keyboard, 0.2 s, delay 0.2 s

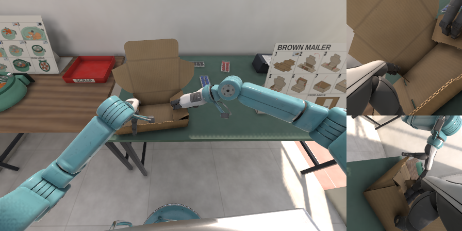R 43 451 388, -21 87 44, -97 -15 -17, 38, tips 13 26 123, 19 81 125, 4 77 124. L -152 458 333, -2 100 7, 15 7 -99, 96, tips 4 22 117, 24 -127 113, 3 -131 119. Base. Camera 512, 0 80 60, 100 0 0

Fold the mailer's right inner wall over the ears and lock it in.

R> x15 L> d1 f4 s4 thumb 4 1 0 index -1 -1 -1 middle 2 -1 -1
